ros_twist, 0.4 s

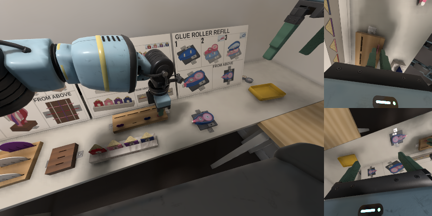R 418 -401 1102, 0 0 -100, 0 100 0, 110. L 489 -74 857, 0 -1 -100, -100 -8 0, 12. Base. Camera 213 -17 1224, 62 -14 -77, -23 -97 0

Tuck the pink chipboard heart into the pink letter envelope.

right_twist: {linear: {x: 0.000, y: 0.000, z: 0.000}, angular: {x: 0.00, y: 0.00, z: 0.00}}
right_gripper: {position: 0.110}
left_twist: {linear: {x: 0.001, y: -0.001, z: -0.026}, angular: {x: 0.02, y: 0.00, z: 0.02}}
left_gripper: {position: 0.012}
cmd_vel: {linear: {x: 0.000, y: 0.000}, angular: {z: 0.000}}
